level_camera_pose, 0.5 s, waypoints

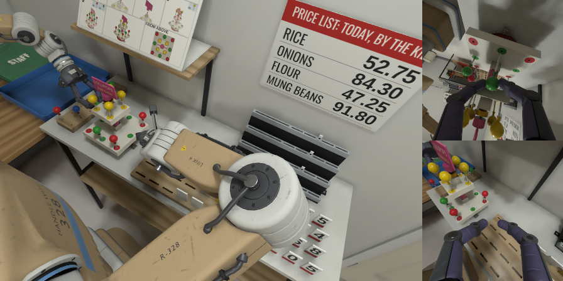R -104 546 459, -20 64 74, 97 0 26, 17, tips 0 -17 146, 0 17 146. L -344 617 629, 62 66 -43, 32 29 90, 19, tips 0 18 146, 0 -19 147. Base. Camera 1617, 9 77 63, 99 -12 0
R474637365480564574597500526017t500500500i500500500 L414654407562566457532529590019t500500500i500500500 B500500500

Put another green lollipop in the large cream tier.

R474636365480564574597500526017 L414656408563565457532529590006t500491497i500514495 B500500499
